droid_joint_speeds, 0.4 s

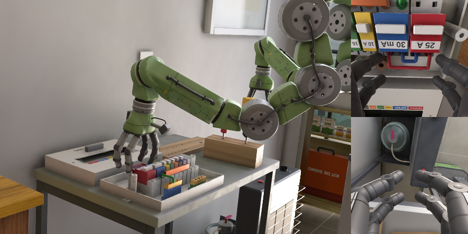R joints 26 -20 81 54 116 152 -100, 439 -372 965, 0 0 -100, -98 -18 0, 14, tips 19 -15 146, 18 15 147, -18 15 147, -18 -16 147. L joints 31 -20 59 75 130 140 6, 428 388 913, 11 -1 -99, 0 100 -1, 74, tips 18 45 147, 18 -45 147, -18 -44 146, -18 44 147. Torso joints 748. Base. Camera -371 1343 1313, 57 -80 -21, -80 -59 8

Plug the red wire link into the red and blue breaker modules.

[0.00, 0.00, 0.00, 0.00, 0.00, 0.00, 0.00, 0.89, 0.000, 0.000, 0.000, 0.000, 0.000, 0.000, 0.000, 0.000, 0.000, 0.000, 0.000, 0.000, 0.00, -0.03, 0.10, -0.02, -0.08, 0.10, -0.07, 0.42, 0.000, 0.000, 0.000, 0.000, 0.000, 0.000, 0.000, 0.000, 0.000, 0.000, 0.000, 0.000, 0.000, 0.000, 0.000, 0.000]
